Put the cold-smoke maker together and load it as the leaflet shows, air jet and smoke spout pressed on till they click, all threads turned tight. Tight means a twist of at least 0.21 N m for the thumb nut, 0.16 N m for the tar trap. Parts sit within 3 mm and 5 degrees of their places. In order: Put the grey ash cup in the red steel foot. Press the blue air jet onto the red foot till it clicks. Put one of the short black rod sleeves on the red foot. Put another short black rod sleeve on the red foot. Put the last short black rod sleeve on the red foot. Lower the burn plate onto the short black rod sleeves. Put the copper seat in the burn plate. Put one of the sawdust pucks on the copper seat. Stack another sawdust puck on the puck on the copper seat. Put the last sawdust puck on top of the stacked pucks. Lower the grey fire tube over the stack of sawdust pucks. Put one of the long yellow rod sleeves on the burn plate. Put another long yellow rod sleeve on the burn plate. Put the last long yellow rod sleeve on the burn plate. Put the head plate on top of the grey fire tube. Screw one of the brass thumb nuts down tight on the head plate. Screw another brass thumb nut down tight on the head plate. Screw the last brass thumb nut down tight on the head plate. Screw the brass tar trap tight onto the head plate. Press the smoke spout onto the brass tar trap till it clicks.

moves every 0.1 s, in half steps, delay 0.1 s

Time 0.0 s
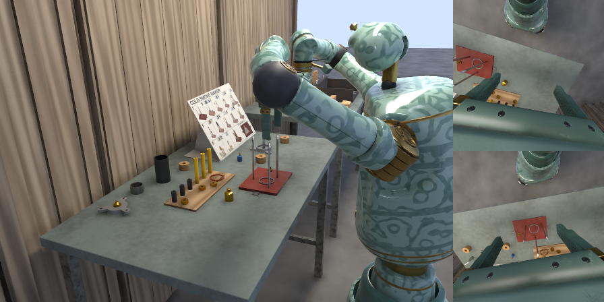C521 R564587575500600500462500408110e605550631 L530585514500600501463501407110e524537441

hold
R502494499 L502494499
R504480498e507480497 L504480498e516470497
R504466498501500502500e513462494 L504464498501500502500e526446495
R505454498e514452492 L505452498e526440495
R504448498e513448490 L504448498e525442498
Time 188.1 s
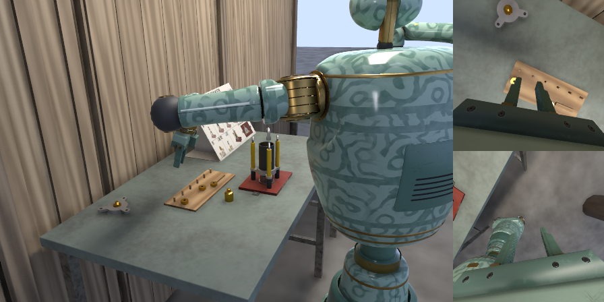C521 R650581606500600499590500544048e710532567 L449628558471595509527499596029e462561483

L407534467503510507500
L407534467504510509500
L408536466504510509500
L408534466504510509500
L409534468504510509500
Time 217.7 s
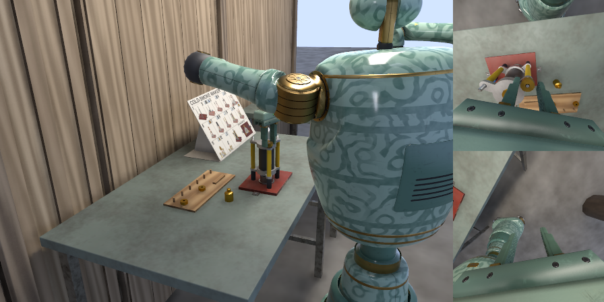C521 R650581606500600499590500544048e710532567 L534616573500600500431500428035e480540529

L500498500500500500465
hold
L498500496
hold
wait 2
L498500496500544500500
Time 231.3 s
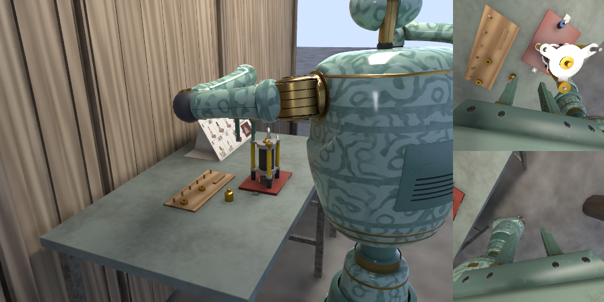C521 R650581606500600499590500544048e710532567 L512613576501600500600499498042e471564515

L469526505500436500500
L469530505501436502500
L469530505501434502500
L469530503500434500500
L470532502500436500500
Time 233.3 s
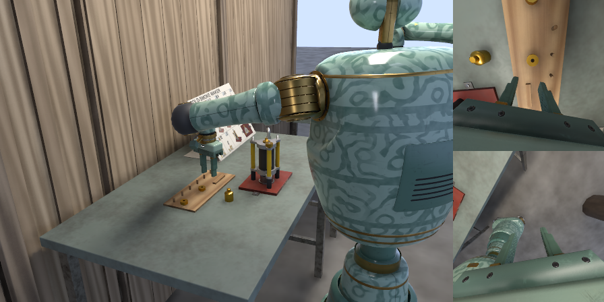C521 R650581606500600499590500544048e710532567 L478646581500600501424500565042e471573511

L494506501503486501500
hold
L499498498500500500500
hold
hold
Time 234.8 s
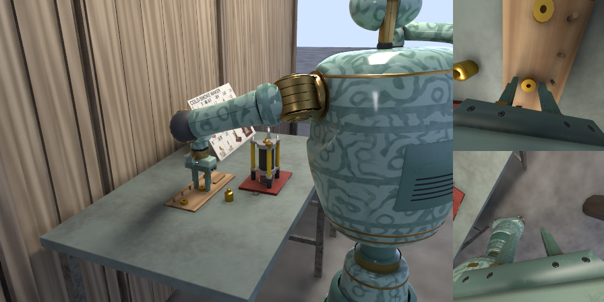C521 R650581606500600499590500544048e710532567 L472658574500600501416499554042e470577506

L502498499500502500460
L502498499500502500460
L500498500500500500470
hold
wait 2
L500484500
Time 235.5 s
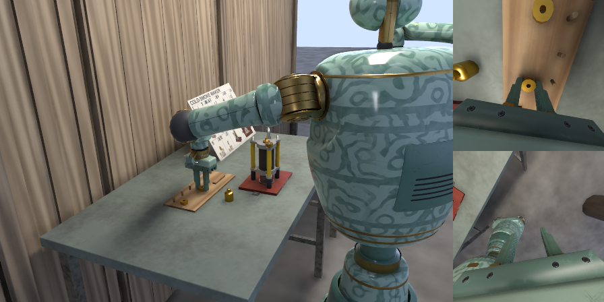C521 R650581606500600499590500544048e710532567 L472658574500600501416499554027e470577506

L504466500
L514450502
L527436508500502500500
L545428513e495466509
L557424516500502500500
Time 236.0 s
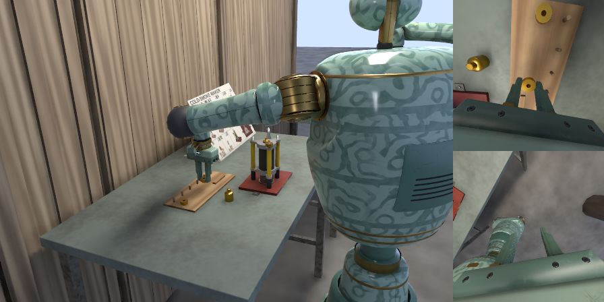C521 R650581606500600499590500544048e710532567 L476647575500600501416499555027e469572505

L563422518499504498500
L563424518
L566424521500504500500
L568426520
L571428521500504500500
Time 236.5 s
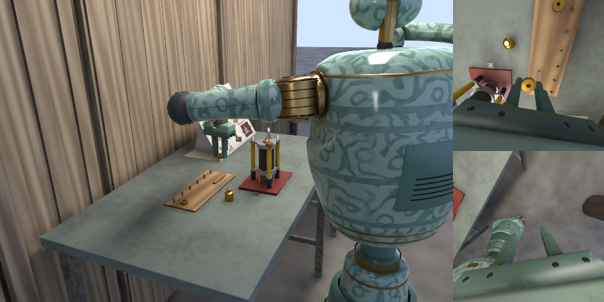C521 R650581606500600499590500544048e710532567 L494624581500600502418499557027e470562513

L573432522
L578440522497504499500
L583448524499504498500
L588460527500504500500
L593470527500504500500
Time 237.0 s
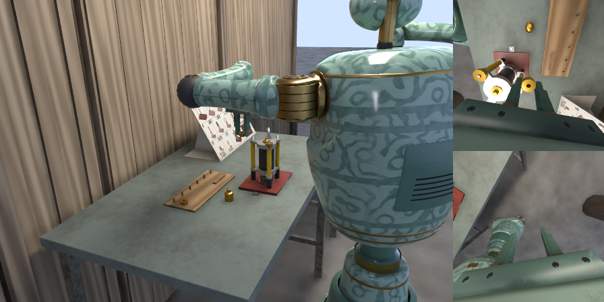C521 R650581606500600499590500544048e710532567 L514609587500600501420500560027e476555524

L595480528500506500500
L595492528500506500500
L593502527502504499500
L585510524502504499500
L553520516
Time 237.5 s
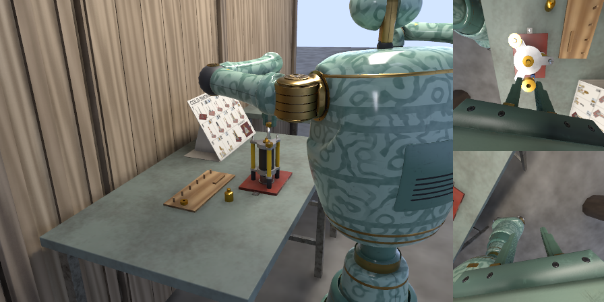C521 R650581606500600499590500544048e710532567 L540605595500600500423500563027e491551541

L523524507
L507516501
hold
hold
hold
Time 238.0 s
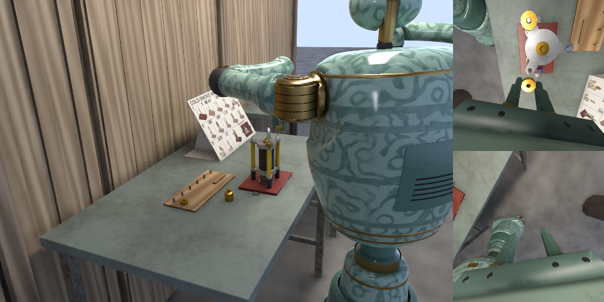C521 R650581606500600499590500544048e710532567 L547609597500600501423499564027e497554545

L494502492
L490502487
L488502483
L489502485
L494508492
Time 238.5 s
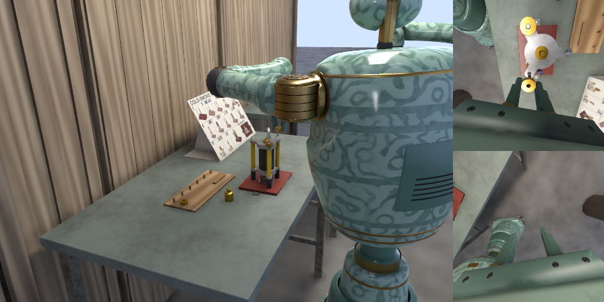C521 R650581606500600499590500544048e710532567 L545610595500600501423499564027e494554543

L498512496
L499512498
L500510500
L500508500
L499508498
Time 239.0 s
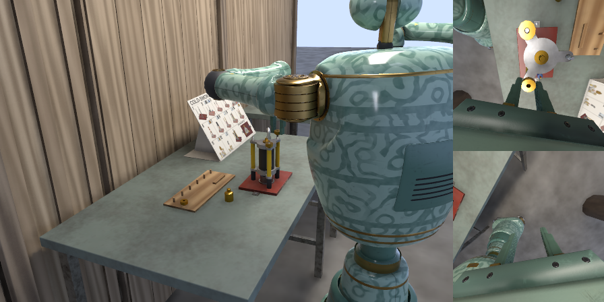C521 R650581606500600499590500544048e710532567 L545613594500600501423499564027e493556543

L499506498
hold
hold
hold
L501504497
L501508497
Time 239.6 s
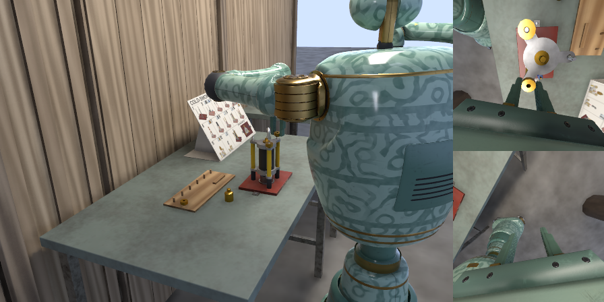C521 R650581606500600499590500544048e710532567 L545614594500600501423499564027e493557543

L501510497
L501510497499508498500
L501506497499544498500
L501504497500582500500
L501504497498600501500
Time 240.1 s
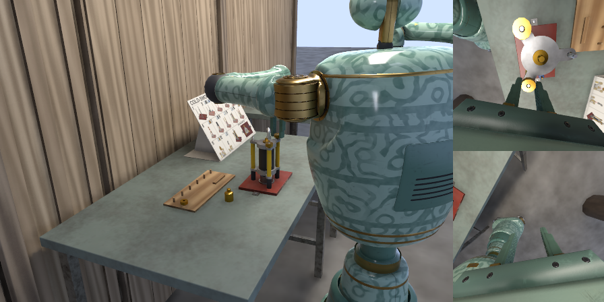C521 R650581606500600499590500544048e710532567 L545616594500600501434499575027e493559542

L501504497498604501500
L501504497499602498500
L501504497497604499500
L501504497498604501500
L501504497500604500500
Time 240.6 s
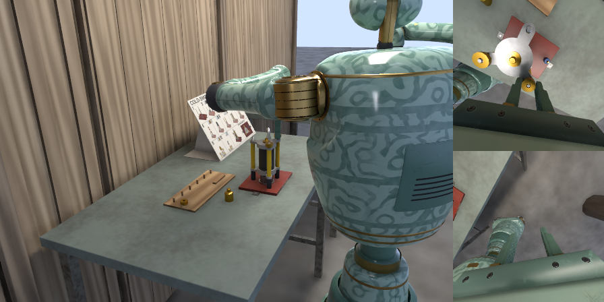C521 R650581606500600499590500544048e710532567 L545616594500600501533499594027e494567542

L502504499500604500500e507536497
L502504499498604501500
L502504499498604501500
L502504499500604500500
L502502499500604500500
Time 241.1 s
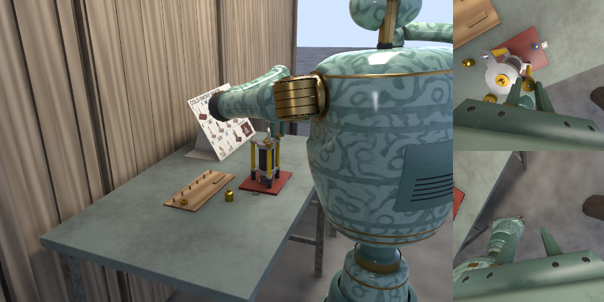C521 R650581606500600499590500544048e710532567 L544616594500600501597500525027e496574541

L502502499498604501500e514534498
L502502499498604501500
L502502499500604500500
L502502499500604500500
L504502498500604500500
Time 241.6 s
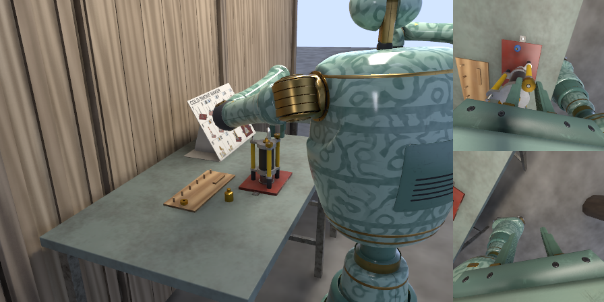C521 R650581606500600499590500544048e710532567 L544616594499600500574501433027e499582541

L504502498499604498500e520534496
L504502500499598498500
L504502498500560500500
hold
L504502498499504498500
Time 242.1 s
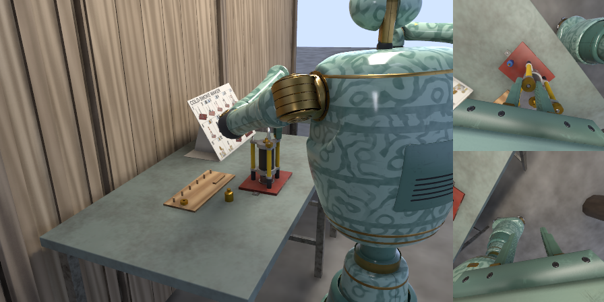C521 R650581606500600499590500544048e710532567 L544616594499600501509501400027e503587540

hold
hold
L504502498500500500510
L504502498500500500509
hold
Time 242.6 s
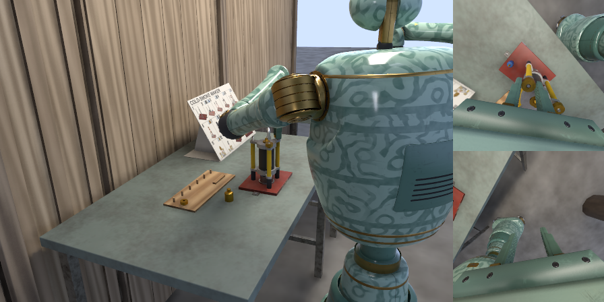C521 R650581606500600499590500544048e710532567 L545616594499600501509501400036e503587540

hold
L500498500499494498500
L500498500500456500500
L499500498500414500500
L499498498502396499500e483476501
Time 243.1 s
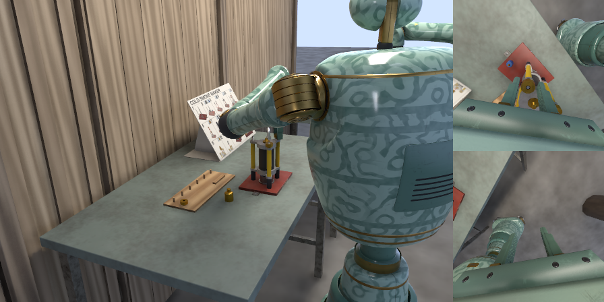C521 R650581606500600499590500544048e710532567 L545616594500600500523500403036e502586540

L499498498502394499500
L500500500500394500500
L498500501500394500500
L499498498500394500500e488476503
L501498497500394500500
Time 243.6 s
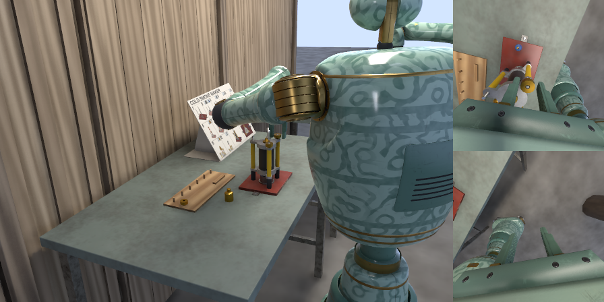C521 R650581606500600499590500544048e710532567 L545617594500600500595500467036e498578541

L499500498500394500500
L498498501502394499500
L500498500502394499500
L501498497500394500500
L501500497500394500500
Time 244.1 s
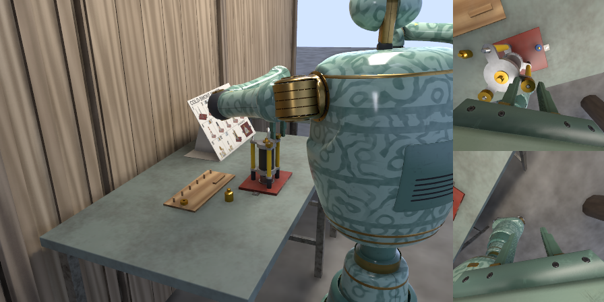C521 R650581606500600499590500544048e710532567 L545616594500600501577499564036e495570542

L499500498500394500500e496480502
L499498498500394500500
L500498500500394500500
L500498500500392500500
L500498500502394499500
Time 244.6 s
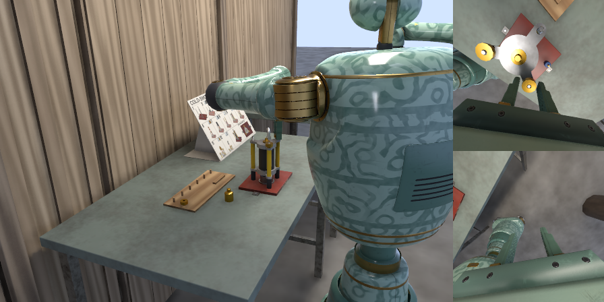C521 R650581606500600499590500544048e710532567 L545616594500600500486500599036e494563542

L499500498502394499500
L499500498500394500500
L502498499500394500500
L502498499500394500500
L499498498500394500500
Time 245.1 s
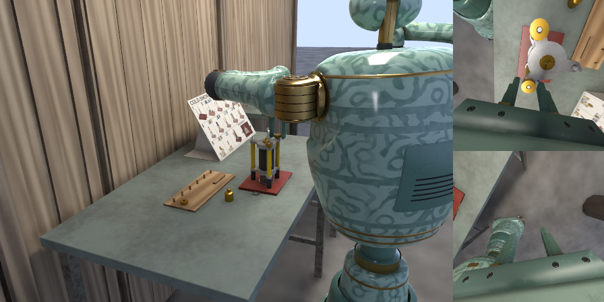C521 R650581606500600499590500544048e710532567 L545616594500600501404499529036e494553543

L499498498500394500500
L499500498502394499500
L500500500502400499500
L500498500500438500500
hold
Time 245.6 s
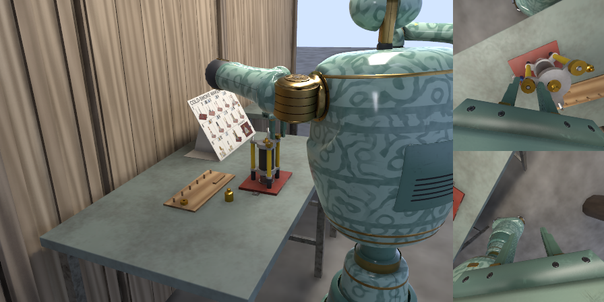C521 R650581606500600499590500544048e710532567 L545616594500600501421500439036e495546543

hold
L499500498500500500464
hold
hold
hold
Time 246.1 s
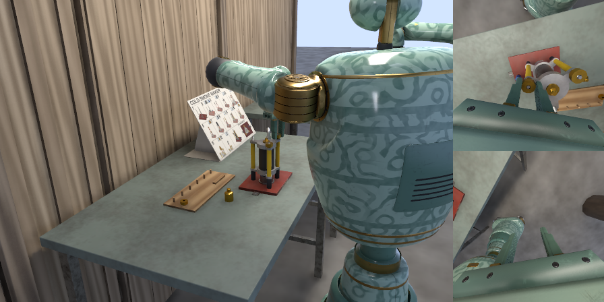C521 R650581606500600499590500544048e710532567 L545616594500600501423500436026e495546543

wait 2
L499500498500546500500
L501500497500592500500e492534497
L502500499499606498500
L502500499499606498500
L502500499500606500500
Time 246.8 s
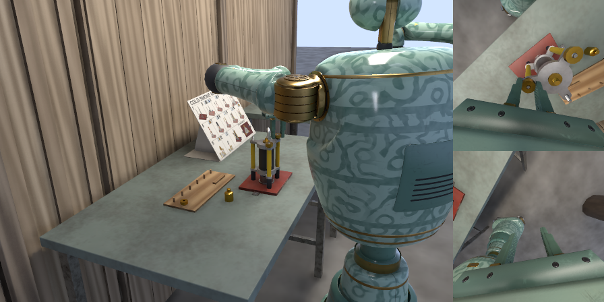C521 R650581606500600499590500544048e710532567 L545616594500600501401500486025e494552543

L502500499500606500500
L502500499499606498500
L502500499500606500500
L502500499500606500500
L504498498498606501500
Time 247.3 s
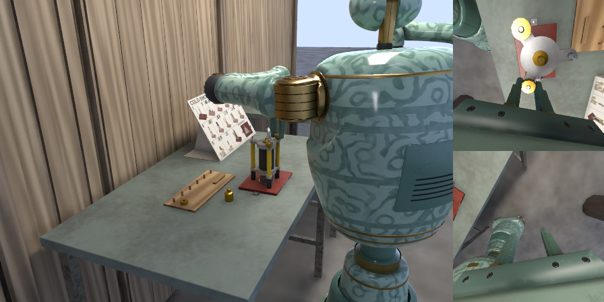C521 R650581606500600499590500544048e710532567 L544617594500600501444499583025e493560542

L504498498498608501500
L504498498499606498500
L504498498499608498500
L504498498500608500500
L504498498498606501500e511532500
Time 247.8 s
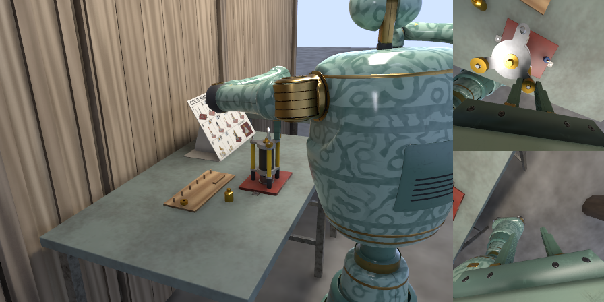C521 R650581606500600499590500544048e710532567 L544617594500600501533499595025e494566542

L504498498498606501500
L503498497498608501500
L503498497498606501500
L503498497498606501500
L503498497498606501500
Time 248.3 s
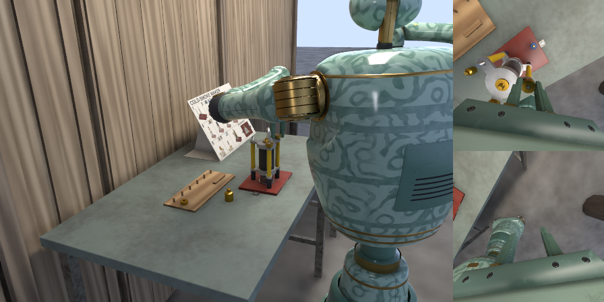C521 R650581607500600499590500544048e710532567 L544617594500600501599500512025e496575541

L503498497498606501500e514532498
L503498497498606501500
L503498497500608500500
L501498497500608500500
L501498497500608500500
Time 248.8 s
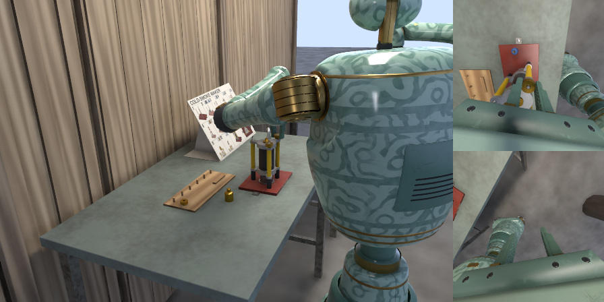C521 R650581607500600499590500544048e710532567 L545617594500600501562501421025e500583540

L502498499498600501500e521528497
L502498499498560501500
L502498499500520500500
hold
hold
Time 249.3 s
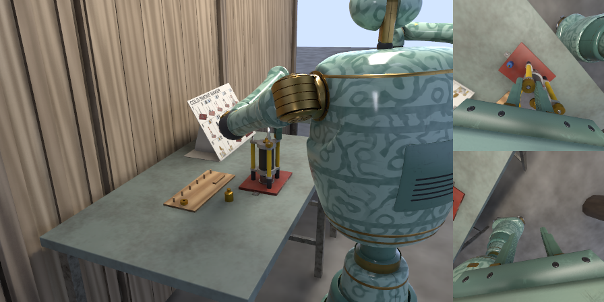C521 R650581606500600499590500544048e710532567 L545617594500600501508501400025e503587540

L502498499500500500510
hold
hold
hold
L499500498500492500500
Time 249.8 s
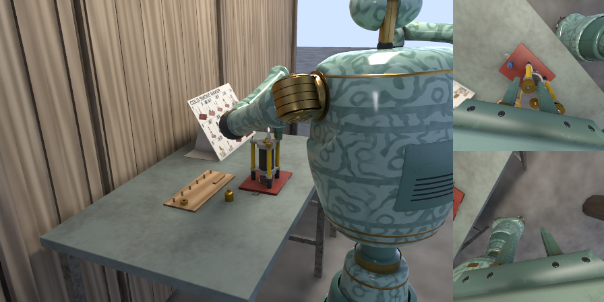C521 R650581606500600499590500544048e710532567 L545617594500600501508501400035e503587540

L499500498500454500500
L499498498500414500500
L499498498502398499500
L497500499502394499500e486476502
L499500498500394500500
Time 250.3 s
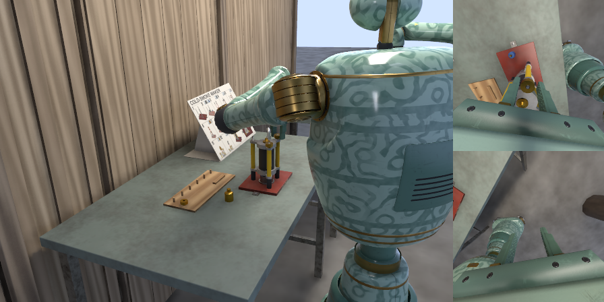C521 R650581606500600499590500544048e710532567 L545617594500600501574501433035e499581541

L500498500500394500500
L500498500502394499500
L499498498502394499500e490478502
L499498498499394498500
L502498499499392498500
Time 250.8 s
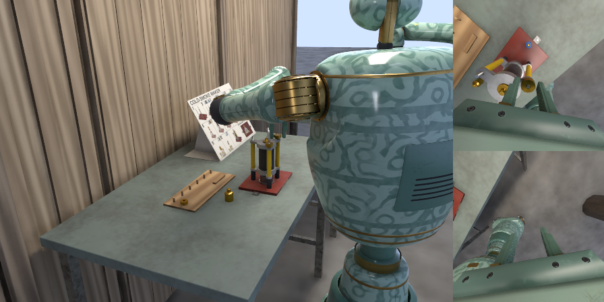C521 R650581606500600499590500544048e710532567 L545617594500600501598500518035e496575541

L502500499500392500500
L499500498500394500500
L499498498500396500500
L499498498500394500500
L500498500500392500500e496478502
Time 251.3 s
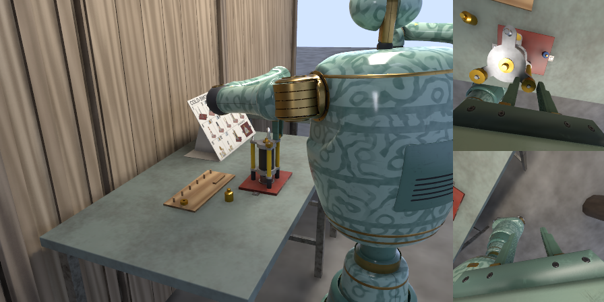C521 R650581606500600499590500544048e710532567 L545617594500600500536500593035e494567542

L500498500500394500500
L501500497500394500500
L501498497500396500500
L500498500500396500500
L500498500500394500500
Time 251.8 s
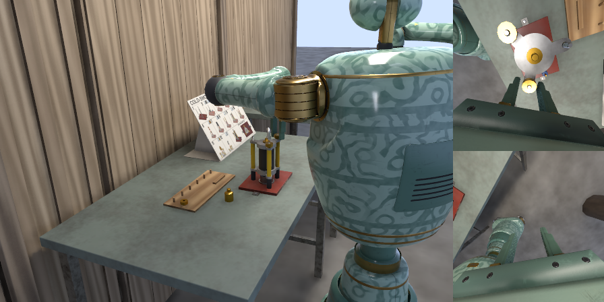C521 R650581606500600499590500544048e710532567 L545617594500600500432500573035e493558543

L499500498500392500500
L499500498500394500500
L500498500500394500500
L500498500500394500500
L499498498500394500500
